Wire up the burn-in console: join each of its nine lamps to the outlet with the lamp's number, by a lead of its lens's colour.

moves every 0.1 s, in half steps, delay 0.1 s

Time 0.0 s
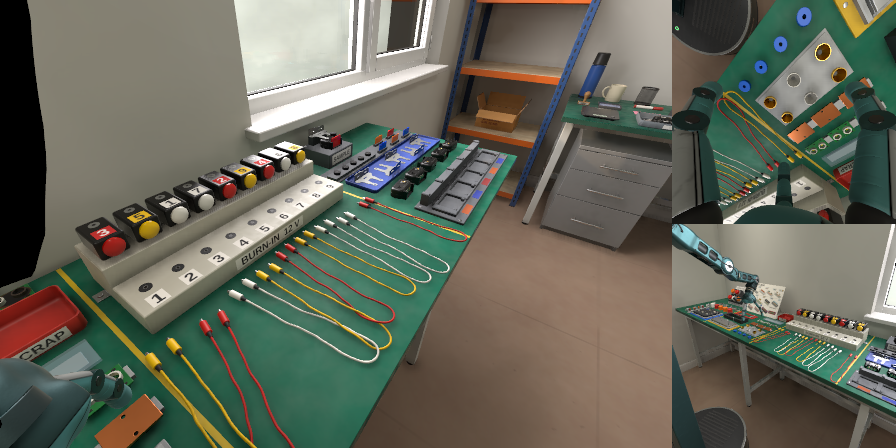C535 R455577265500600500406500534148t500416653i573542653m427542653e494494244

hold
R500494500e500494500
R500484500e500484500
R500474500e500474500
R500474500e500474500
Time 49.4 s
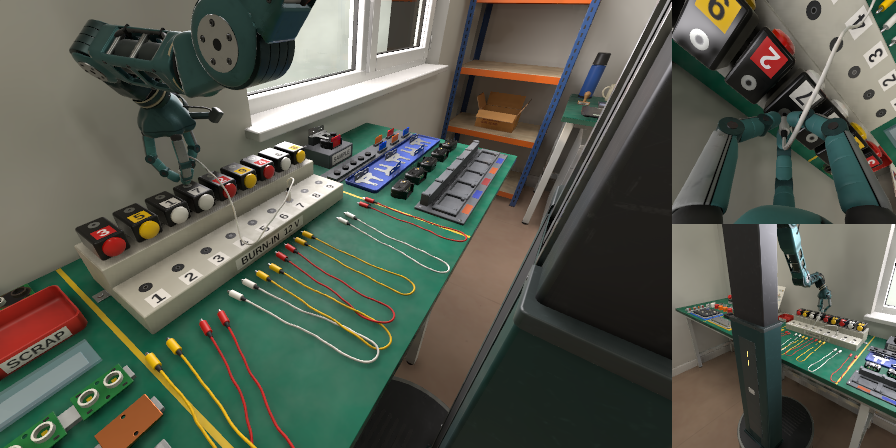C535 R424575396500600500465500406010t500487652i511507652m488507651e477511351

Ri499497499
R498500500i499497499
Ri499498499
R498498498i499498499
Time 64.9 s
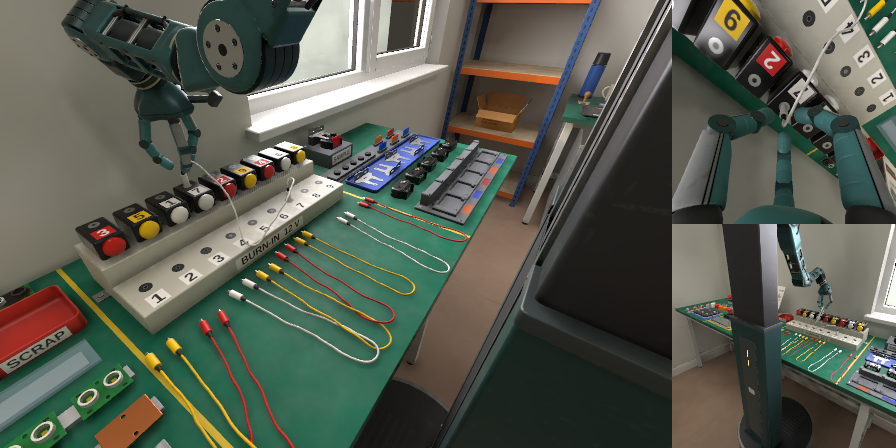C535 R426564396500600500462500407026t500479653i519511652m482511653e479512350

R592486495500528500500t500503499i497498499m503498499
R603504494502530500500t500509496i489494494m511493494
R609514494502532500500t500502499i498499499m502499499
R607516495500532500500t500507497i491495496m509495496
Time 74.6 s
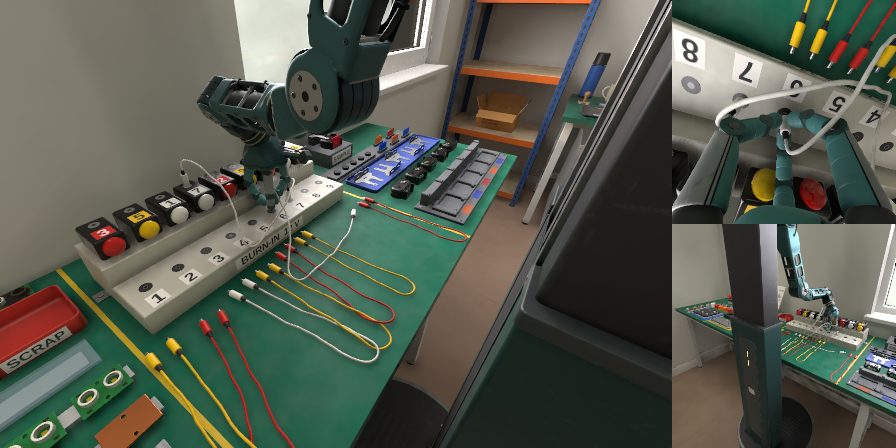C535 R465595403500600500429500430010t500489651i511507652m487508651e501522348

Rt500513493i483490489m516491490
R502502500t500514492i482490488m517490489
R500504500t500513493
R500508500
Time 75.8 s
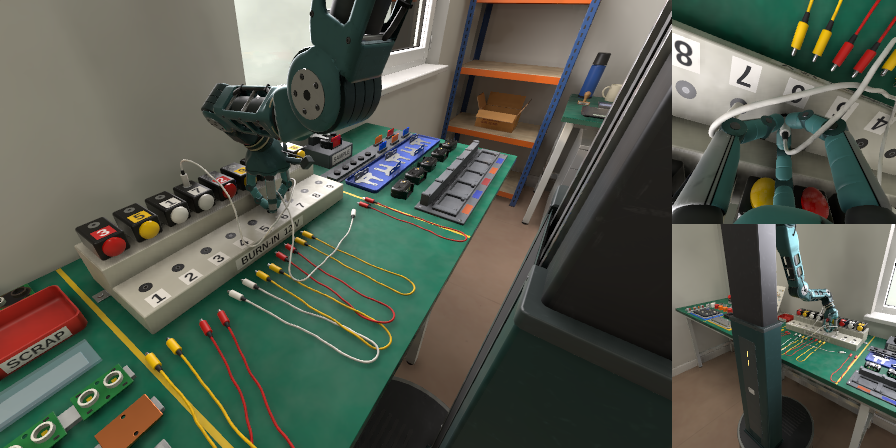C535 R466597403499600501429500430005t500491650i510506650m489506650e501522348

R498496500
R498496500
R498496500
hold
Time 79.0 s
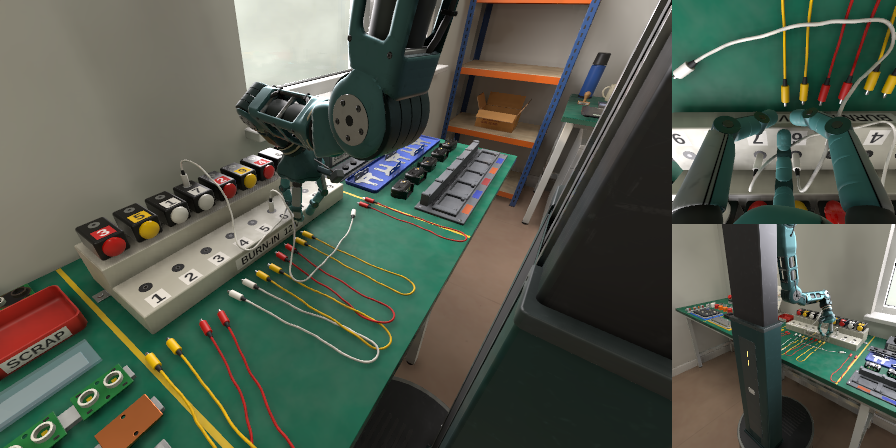C535 R484596395496600503409498459018t500482652i515509652m485509652e513526339

R463406526
R466414520500498500500
R477444514
R491478506
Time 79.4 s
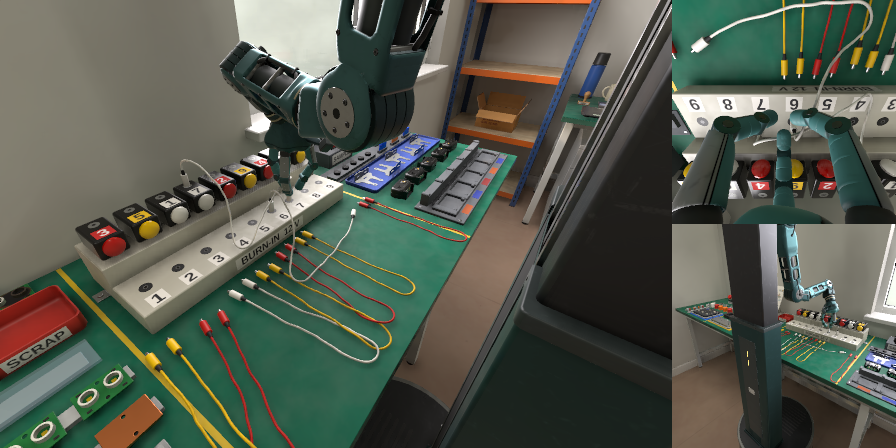C535 R477578400495600503409497458018t500482652i515509652m485509652e508525343

hold
hold
hold
hold
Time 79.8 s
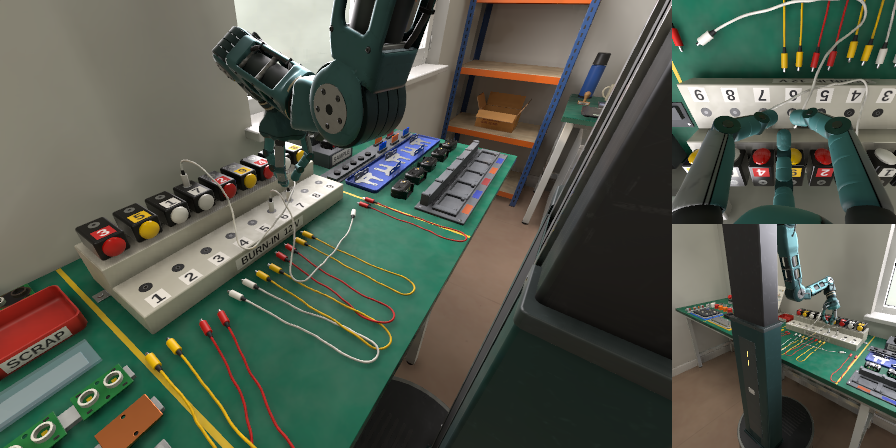C535 R476577400496600503409497458018t500482652i515509652m485509652e508525344

hold
R500502500
hold
hold
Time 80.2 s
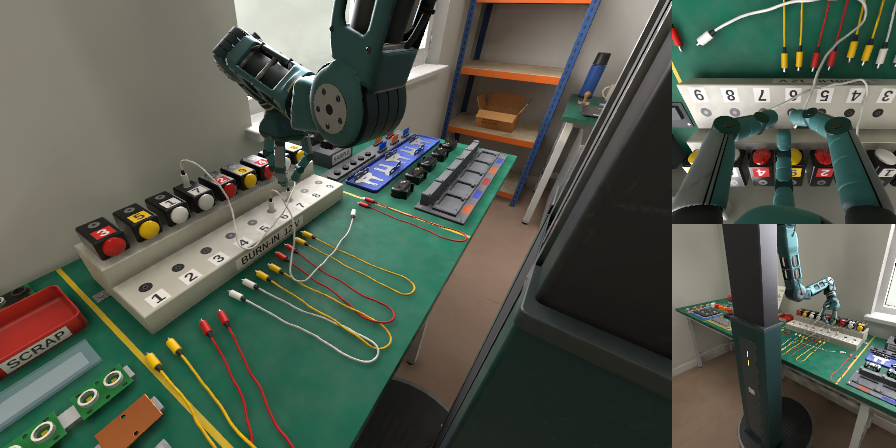C535 R476578400496600503409497458018t500482652i515509652m485509652e508525344

hold
B496500499
B486500499
B477500500
B476500500
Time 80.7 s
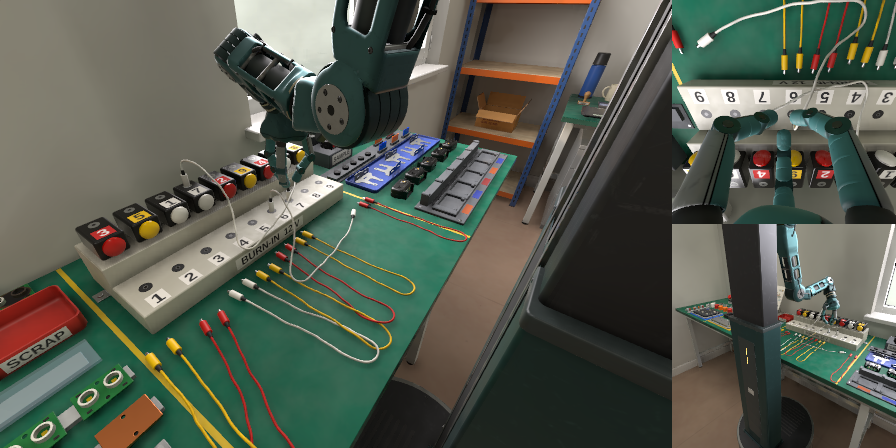C535 R478578400496600503409497458018t500482652i515509652m485509652e510525342

hold
hold
hold
hold
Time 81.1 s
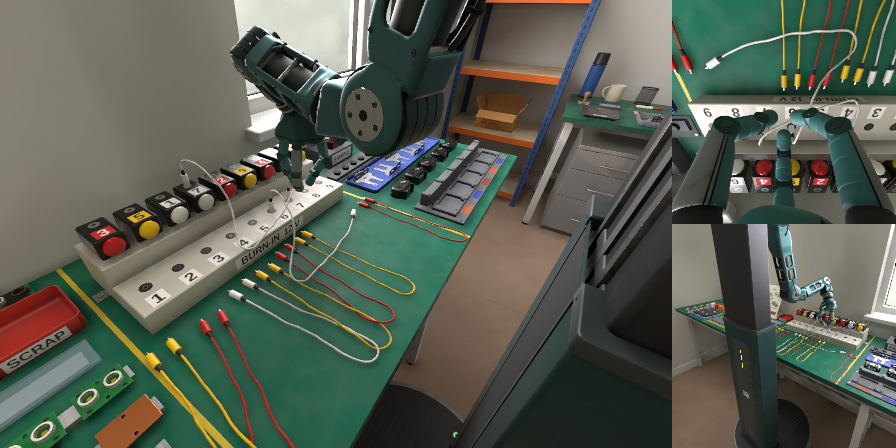C535 R484577394495600503409497458018t500482652i515509652m485509652e515525339

hold
hold
hold
hold
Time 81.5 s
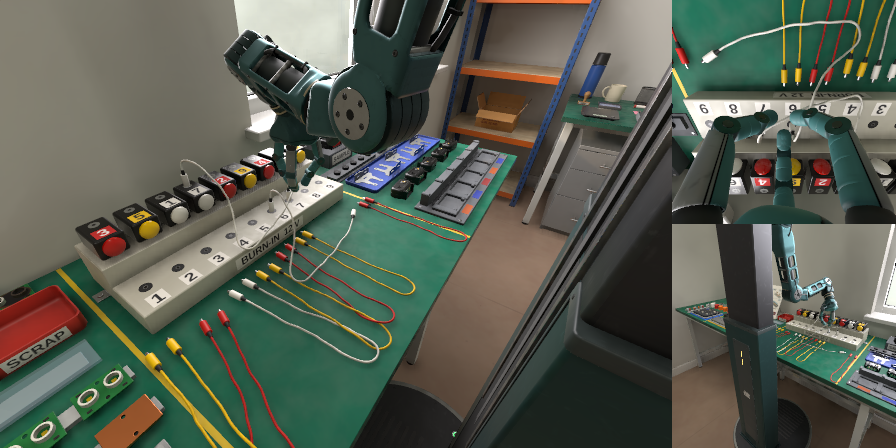C535 R483578396496600503409497458018t500482652i515509652m485509652e515525339

hold
hold
hold
R500536498
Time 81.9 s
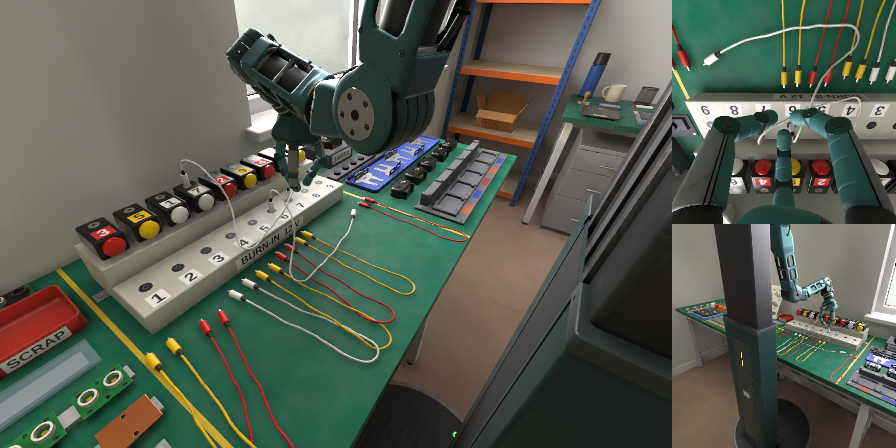C535 R483578396496600503409497458018t500482652i515509652m485509652e515525339

R503572496
R502594498
R498586502
R496556501
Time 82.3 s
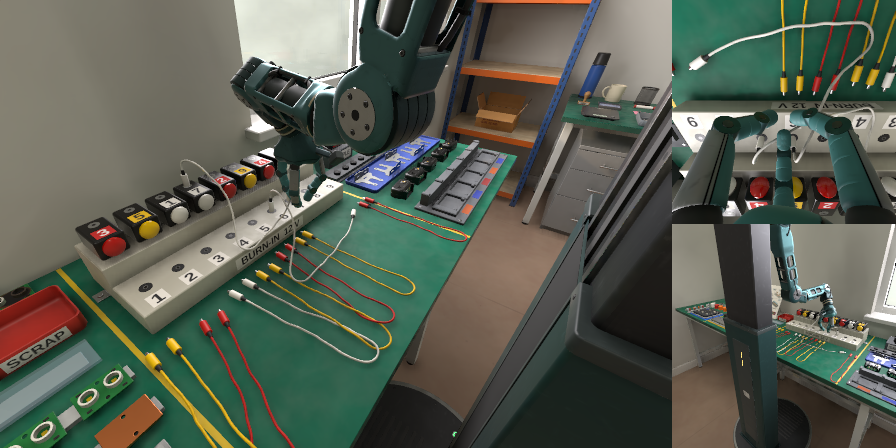C535 R483592395496600503409497458018t500482652i515509652m485509652e514525339

R498520500
hold
hold
hold
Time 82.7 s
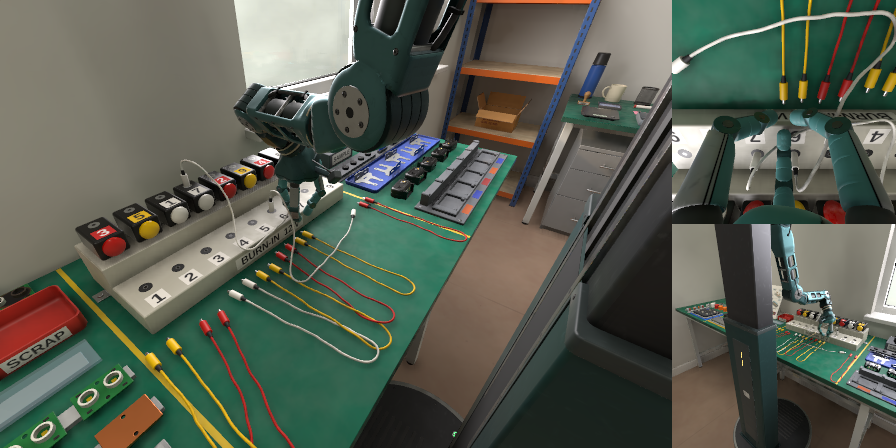C535 R483597395496600503409497458018t500482652i515509652m485509652e514525340

hold
R507504497506498509500t500501500i499500500m501499500
R516508491514498521500t500503499i496498498m504498498
R523510484519500528500t500501500i499500500m501499500
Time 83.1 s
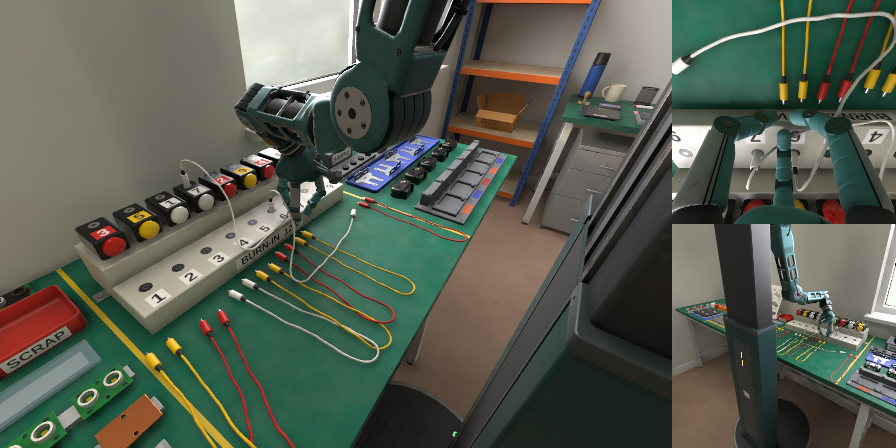C535 R483597395494600504409496458018t500483652i515509652m485509652e515525338

R523508484521502528500t500502499i497498499m503499499
R519508485521500528500t500499501i501501501m499500501
R516512489519500528500
R511526494517500528500
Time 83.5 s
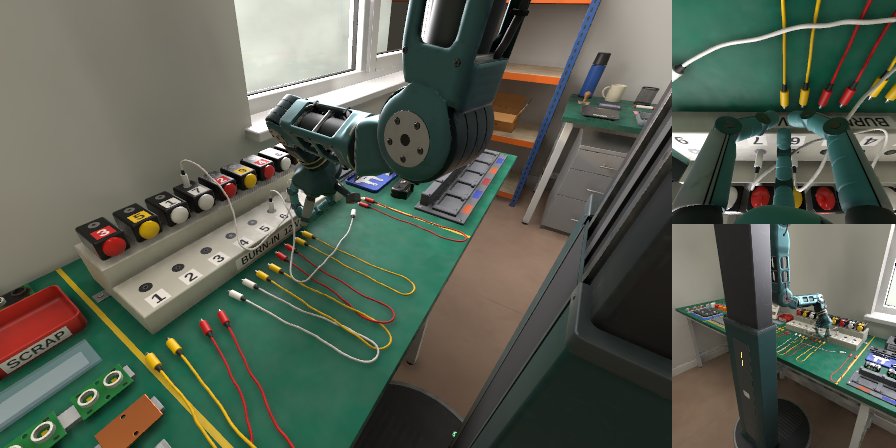C535 R487599392472594520412483456014t500484652i513507652m487508652e530527322

R507538497516500523500
R500538498512500514500
R496528501
R493518503
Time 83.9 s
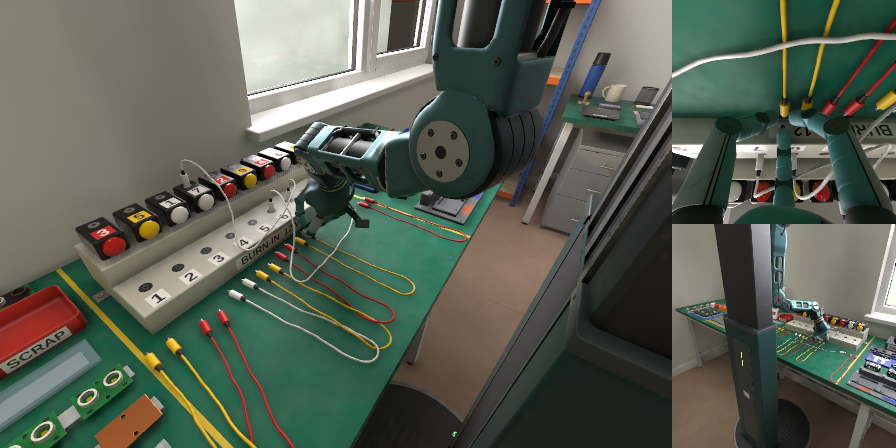C535 R488605392459587528415475454016t500483653i514508652m486508652e533527319

R495512503
R500508502500500500500
hold
Ri502501501
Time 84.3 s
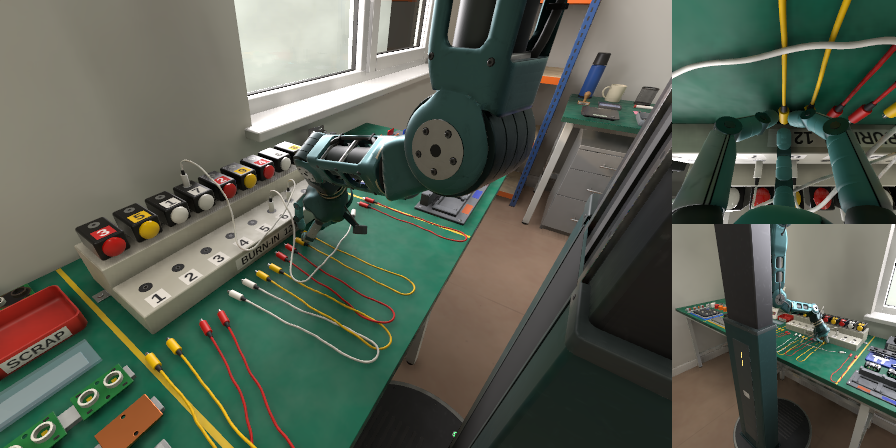C535 R487607393459587529415475454015t500483653i512507652m486508652e532527319

Rt500504500m502499500
Rt500506500m504498500
hold
Rt500502498i498499499m502499498
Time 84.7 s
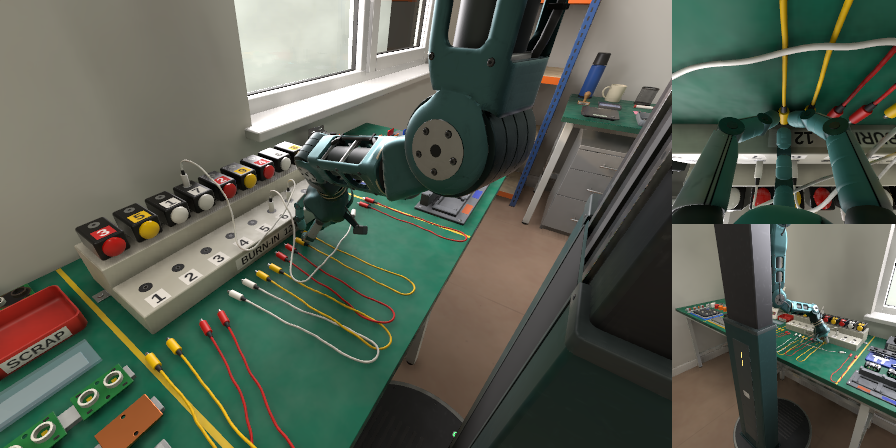C535 R487607393459587529415475454011t500487653i512507652m488507652e532527320

Ri497498499m502499498
Rt500504498i495497498m503498498
Ri496498499
R500498500i496498499m502499500
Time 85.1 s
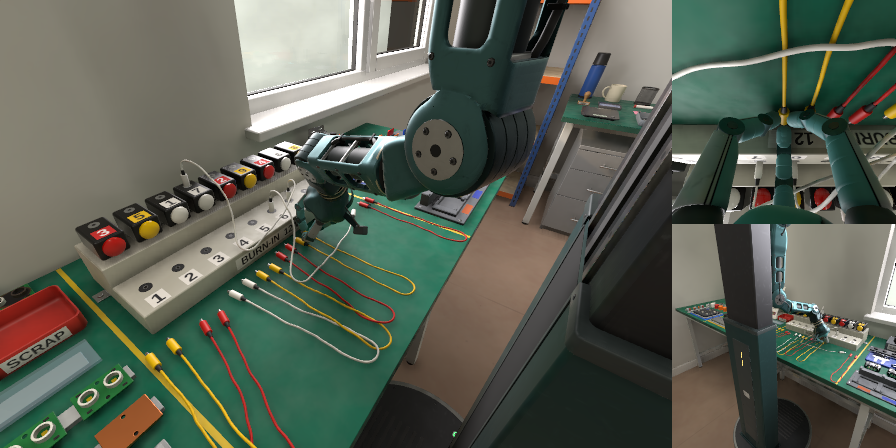C535 R487608392459587528415475454007t500487652i511506651m492505650e532527320

R500496498
R509496494t500503499i495498498
R517498487t500502499i497498498
R516500489t500499500i500500499
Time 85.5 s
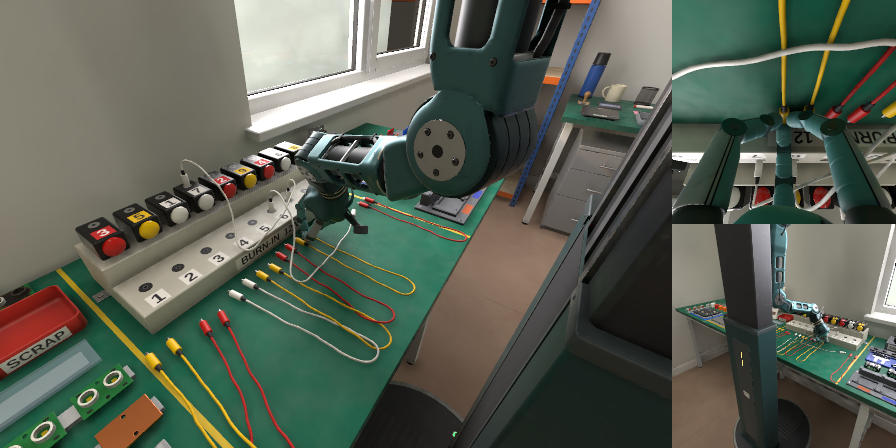C535 R488607392459587528415475454004t500489652i510506652m493504650e534527318

Ri502501501m499500500
Rt500497501i502501501m498501500
Rt500497501i503502501m497501500
Rt500496500i503502500m497502500
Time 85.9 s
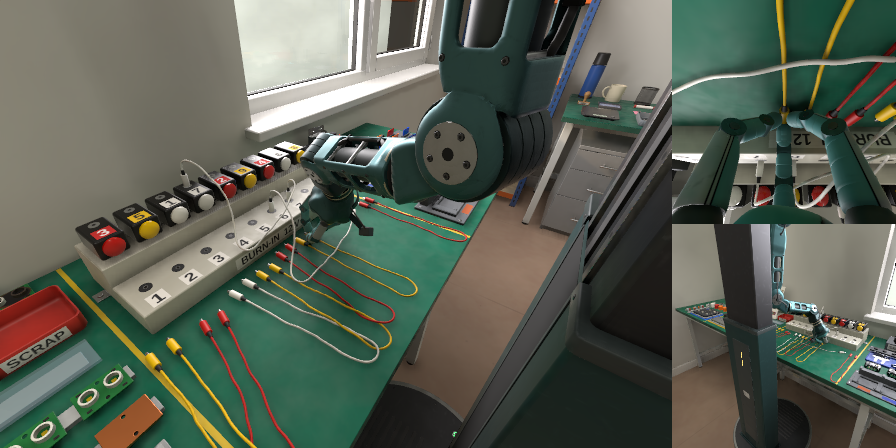C535 R490607390459587529415475454007t500487652i512507652m492505650e534527317

R500500500t500494500i505503500m495503501
Rm495503501
Ri502501500m495503501
Rm497502501
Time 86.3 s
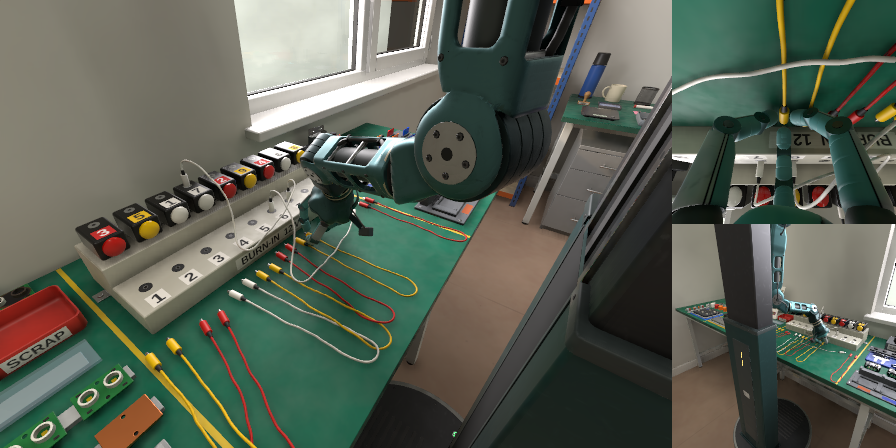C535 R490607391459587528415475454018t500482652i516509652m487507651e534527317

R500498500498500498500t500501500
R498488502492500490500t500504498i496498498m503498499
R495476503485500481500t500501500i499499500m500500501
R491470506482500474500t500502499i497499499m502499499
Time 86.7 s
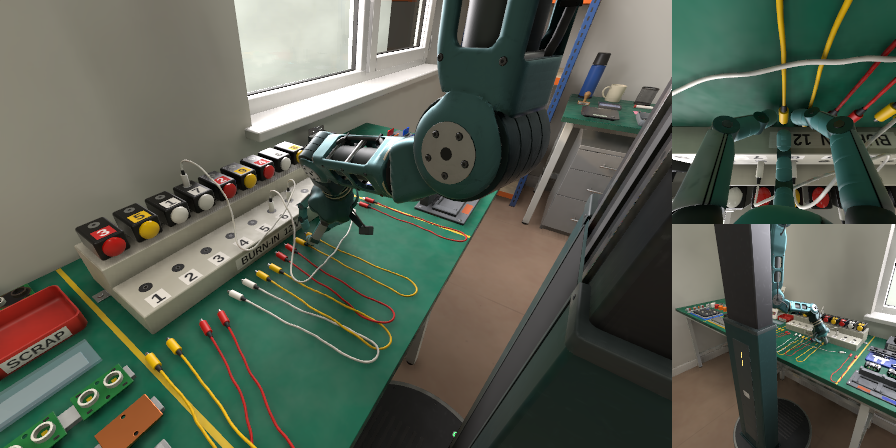C535 R490605391463589526414477455017t500483652i515509651m486508651e532527319

R488472508481500472500t500502499i498499499m502499499
R484476511481500472500t500499501i501501501m499501501
R484478511481500472500
R481476513481500472500t500498501m498501501
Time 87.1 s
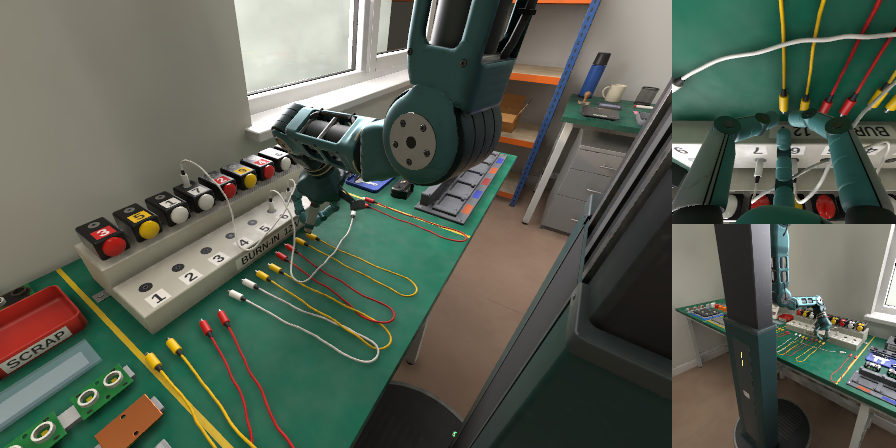C535 R488600392481597513410489457016t500483652i514508652m486508652e524527330

R483478513480500474500
R488486508487500483500
R495494503
hold
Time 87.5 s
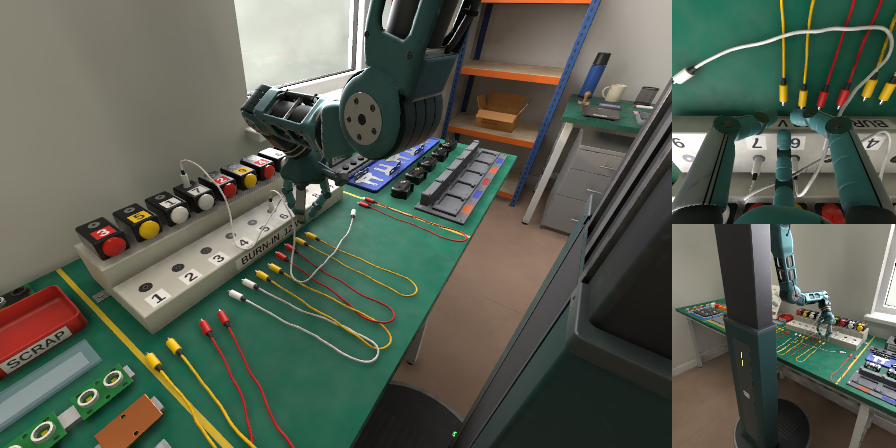C535 R486597394496600502409498458019t500482652i515509652m485509652e516525338

hold
R514518492508500512500
R523536486516502521500
R532546479520504526500
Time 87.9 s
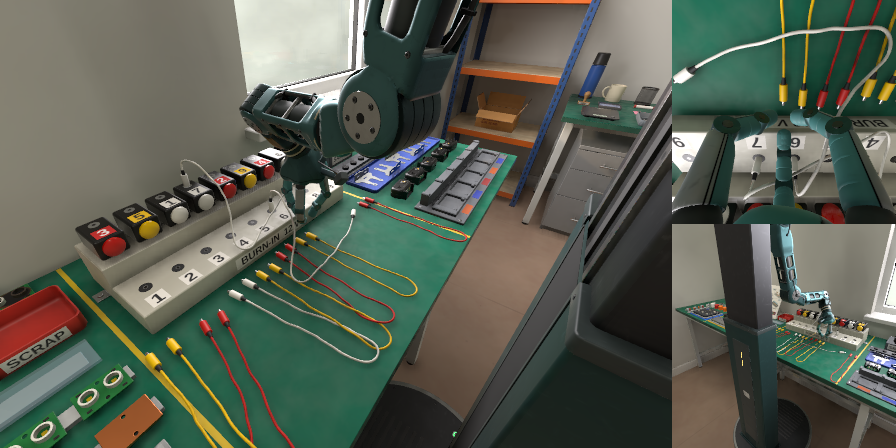C535 R487599393492599506409495458019t500482652i515509652m485509652e521526333

R528540481518504526500
R519532485511502516500
R505522495
R495514503
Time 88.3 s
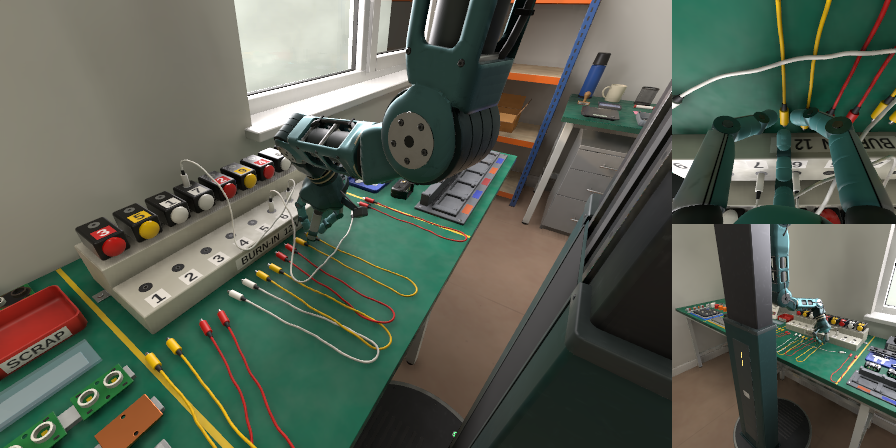C535 R491606390478596516410486459019t500482652i515509652m485509652e528527325

R493510505
R495508505
R495506503t500503500i498499500m499501501
R495502503500500500500t500505500i496498500
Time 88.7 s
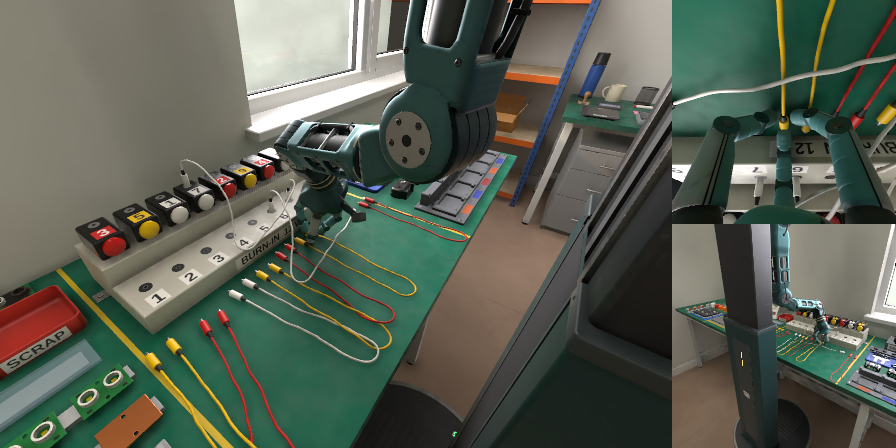C535 R490608391478596516410486459019t500482652i515509652m485509652e526527327

R493502503502500502500t500505500
R495502503503500505500t500504500i496497500
R498502502505500507500t500502499i496498498m505497498
R498500502t500502498m506497497
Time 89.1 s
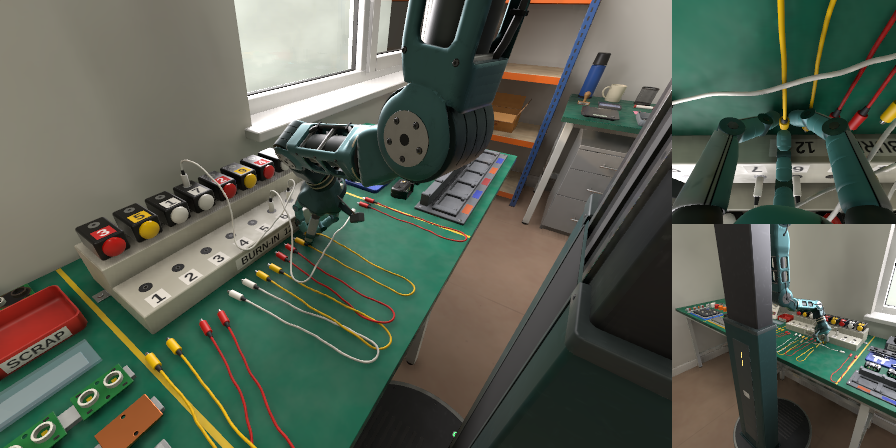C535 R489608391476595518410485459015t500486653i513507653m484509653e527527326

R498498502i496498497
R498494502494500491500m502499499
R500492500485500481500t500503499
R500490500482500476500
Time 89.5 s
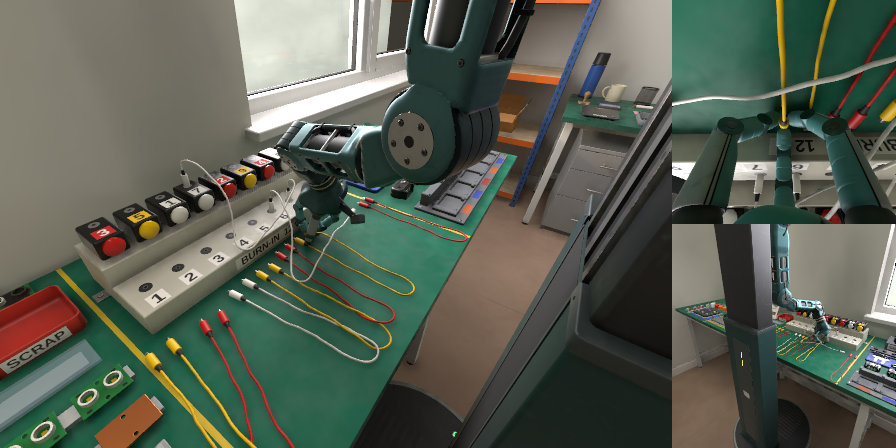C535 R489607391478596516410486459012t500486652i512507652m487508651e525527328

R502490498482500474500
R502490498482500474500
R502492498482500476500
R502494498488500486500
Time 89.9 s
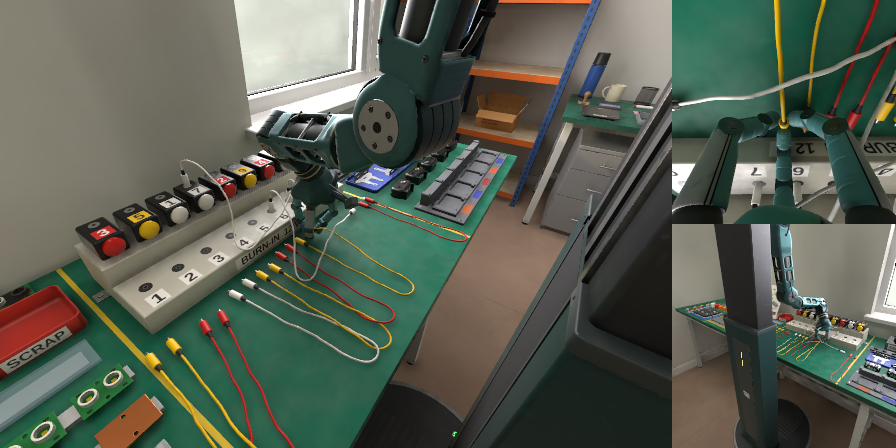C535 R490605391495600504408497460012t500486652i512507652m487508651e518526336

hold
hold
R500500500500500500500
hold
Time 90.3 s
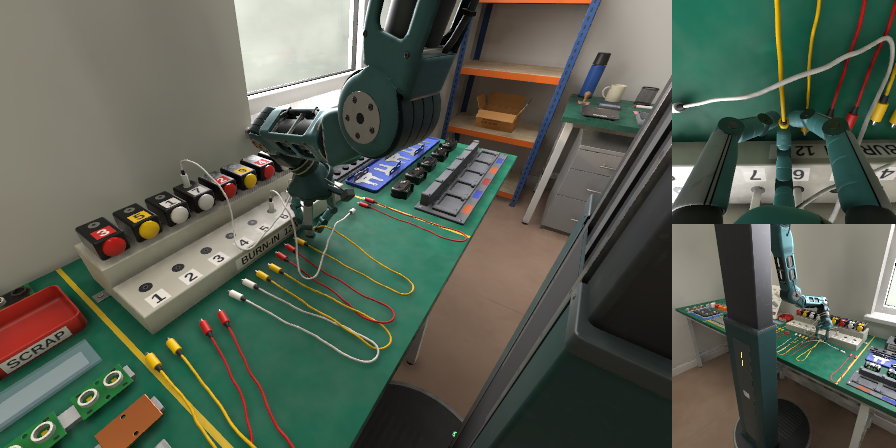C535 R490605390500600500408500460012t500486652i512507652m487508651e516525338

Ri497497498m500499500
Ri497497498
Ri498497498
R499484504500492498500i498497498
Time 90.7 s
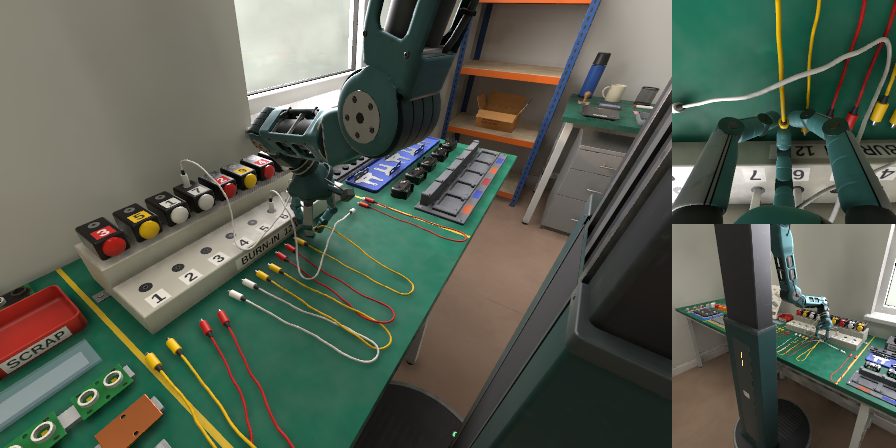C535 R490605390500600500408500460012t500486652i512507652m486508651e516525338

R499458514499478492500i498497498
R502440525500468488500t500503498i497497499
R504440533500462488500t500502499m502499499
R509452542500462488500
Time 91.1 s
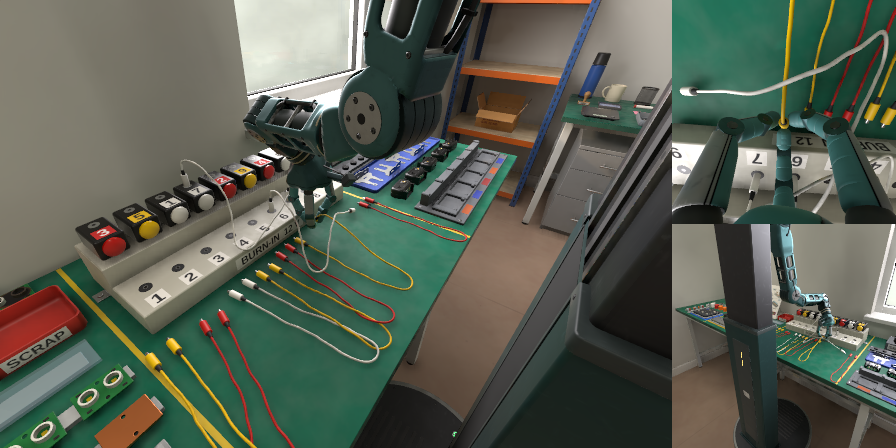C535 R491596394505600501416505446013t500486652i513507652m486508651e517525337

R512466555498462487500
R515476564498462487500
R516482568496464487500
R506488570496464487500
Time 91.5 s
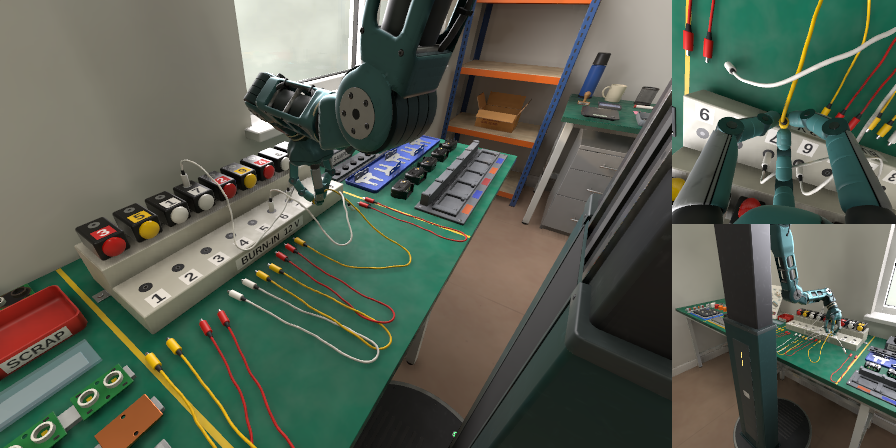C535 R493590404513599501432510427012t500486652i512507652m487508651e515525340

R488496575496462487500
R470504578496462487500t500503499m502499499
R450510582496464487500i496498498m503498499
R454516565498472489500i495497498
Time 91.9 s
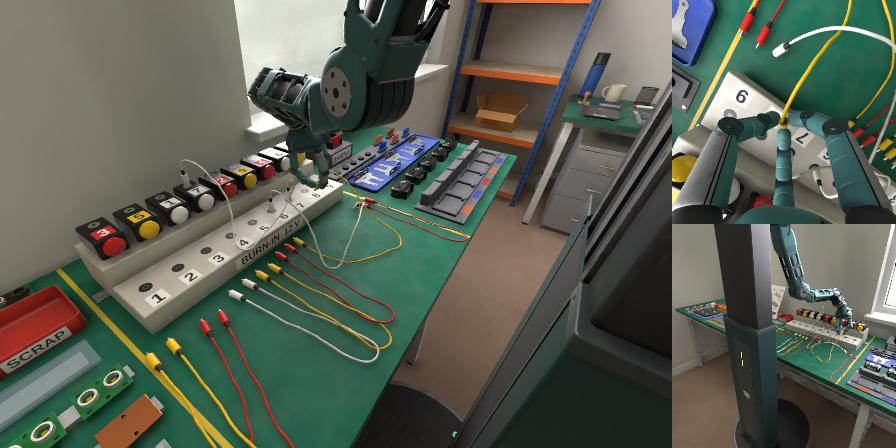C535 R491589421522597502457512410012t500486652i512507652m487508651e506519354

R474520534499484496500
R495520505t500504498
Rt500503499i497498498m502499499
hold
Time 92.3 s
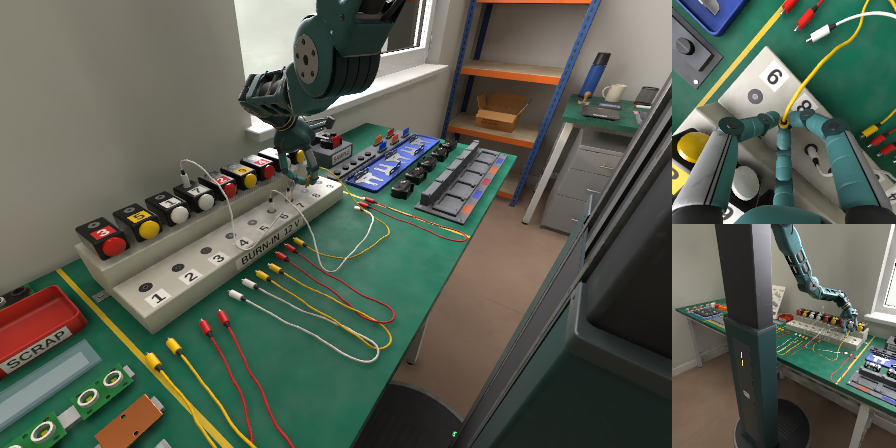C535 R486593428526597504467512406012t500486652i512507652m487508651e502515360

hold
hold
hold
hold
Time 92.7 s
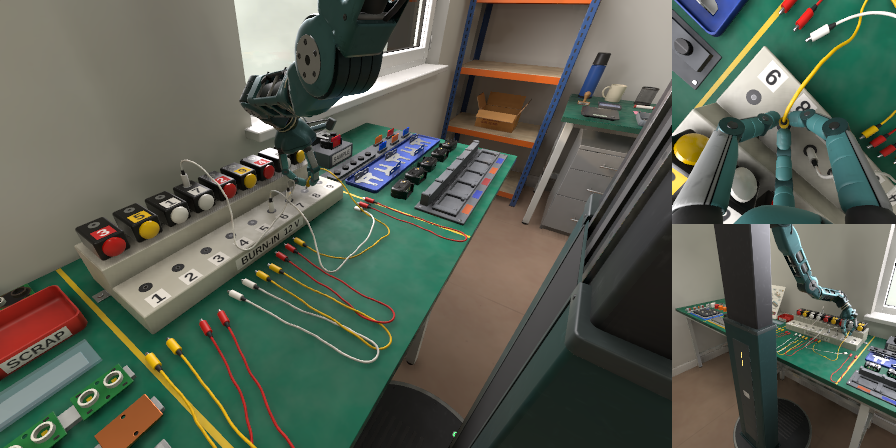C535 R486593427525597504467512406012t500486652i512507652m487508651e502515359

R500500500
hold
R498500502
hold
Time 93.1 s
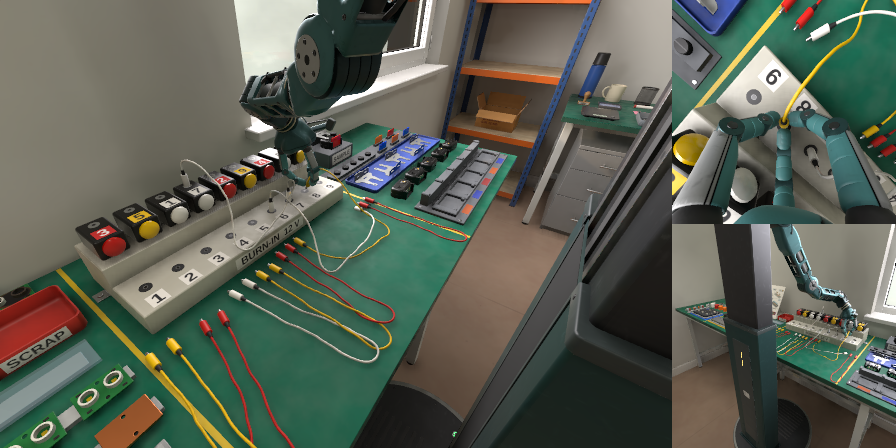C535 R486593427525597504467512407012t500486652i512507652m487508651e502515360

hold
hold
R498504498
R498510498500500502500
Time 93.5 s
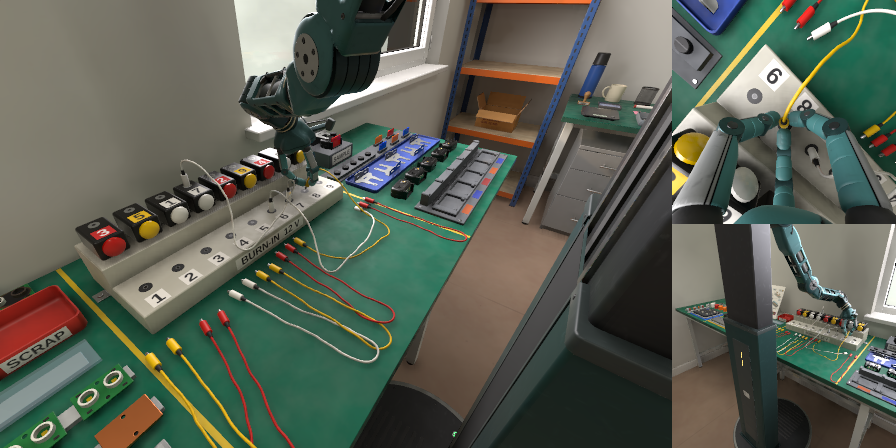C535 R485593428525597504467512407012t500486652i512507652m487508651e502515360

R496510497
R496508499500500502500
R494504499500500502500
R492502499499500504500
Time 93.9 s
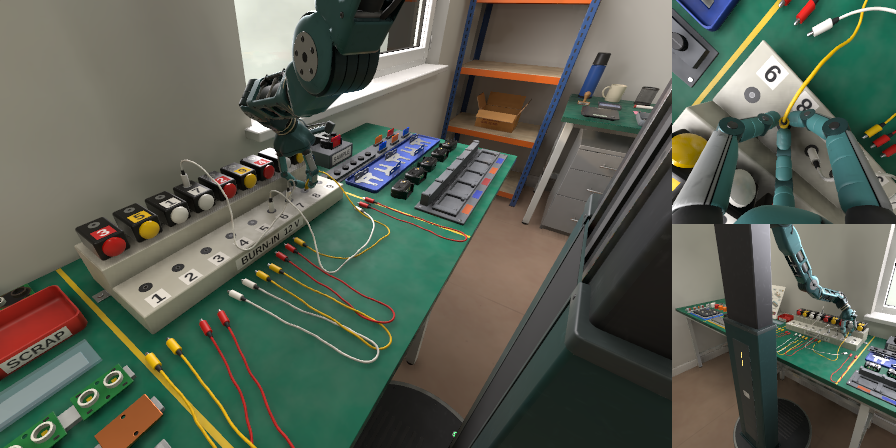C535 R485595427524597504467512406012t500486652i512507652m487507651e501514360

R492500499499500508500
R492500499498500512500t500503498
R496500499499500516500i497498499
R498500500498500520500t500503499
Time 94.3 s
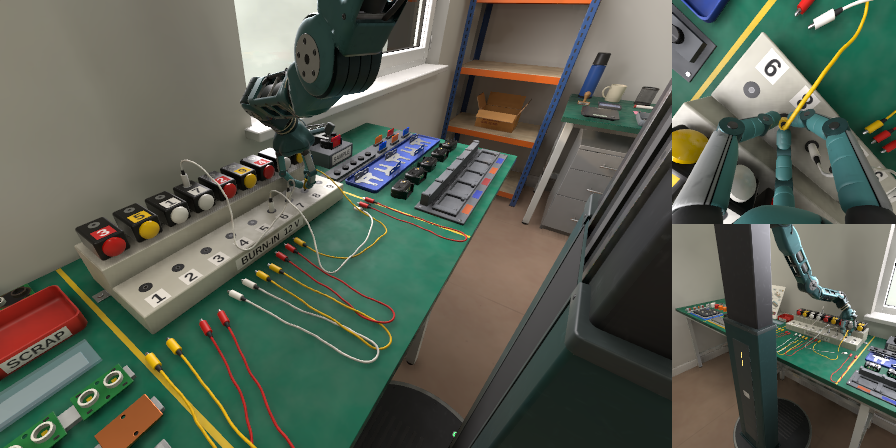C535 R483595427518598503466509406010t500487652i512507652m488507651e504516359

R500500500495500526500
R502500500495500526500
R502500500497500518500
hold
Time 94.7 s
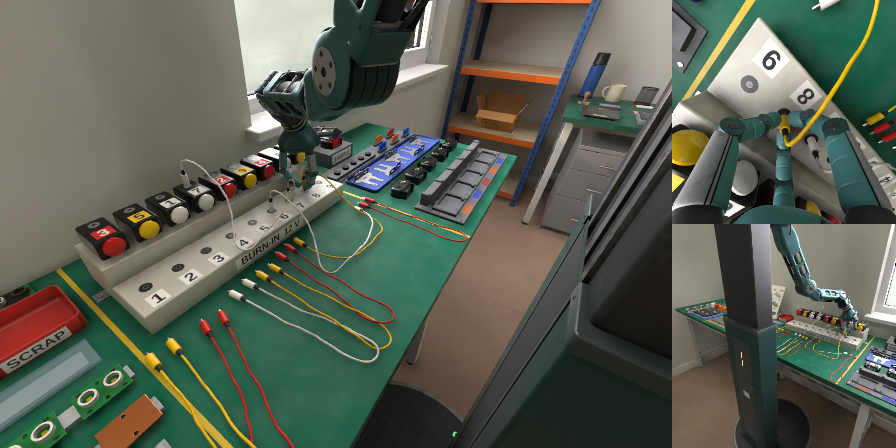C535 R483595427501600500465501406010t500488652i512507652m488507651e509519356

hold
hold
hold
Rt500505497i492495496m506497497
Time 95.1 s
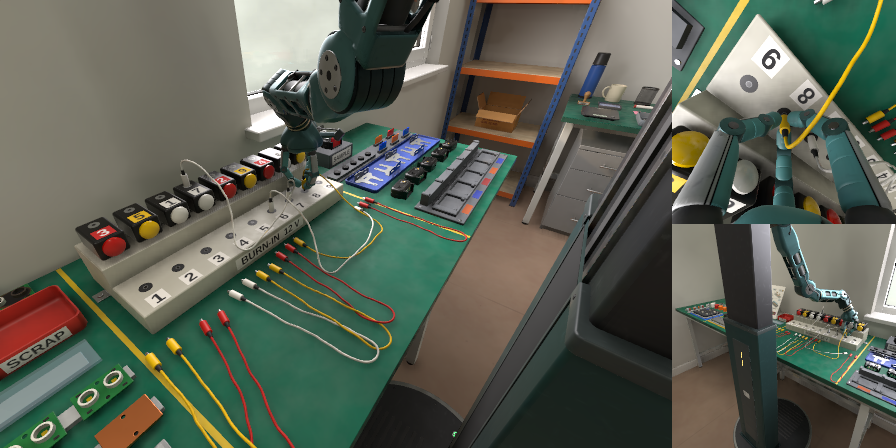C535 R483595427500600500465500406010t500488652i512507652m488507651e509519356

R500502500t500511494i485492491m513493493
R500502502t500514492i481489487m517491489
R498504502
R498504502m515492490
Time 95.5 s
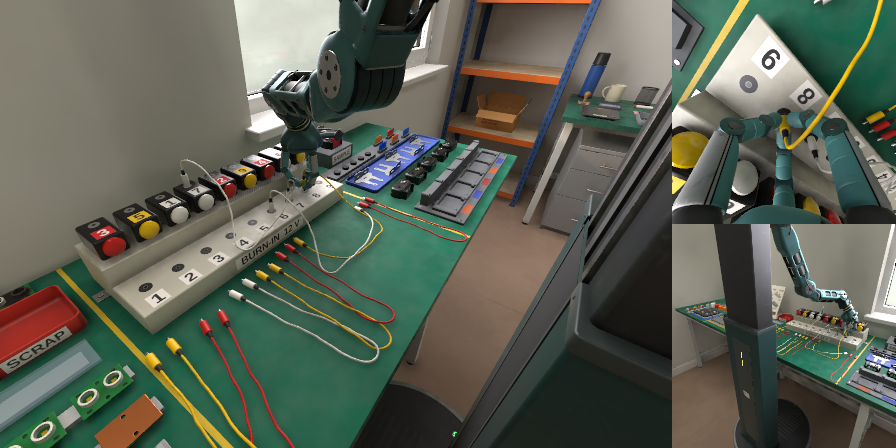C535 R483595427500600500465500406007t500489651i511506651m490506650e509519356

R498508500t500514492i480489487m516491489
R500514500t500516491i478487485m519490488
R500520500t500518489i475486482m521489485
R500524500t500519489i474485481m522488484
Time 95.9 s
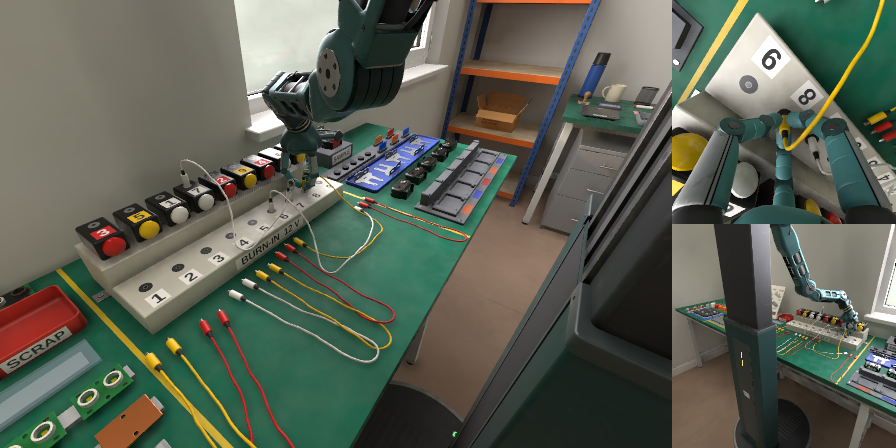C535 R483596427500600500465500406006t500489651i511506651m490506649e509518357

R498526500m522488484
R498526498
hold
hold
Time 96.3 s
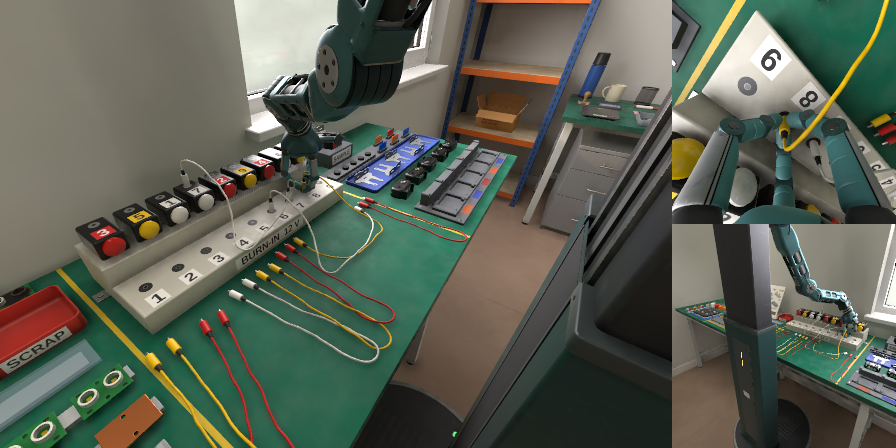C535 R483598427500600501465501406005t500490650i511506650m491505649e508518358

hold
R498508498
R498502498t500514492i481489488m516491490
R498502500t500505498i493496497m506497497
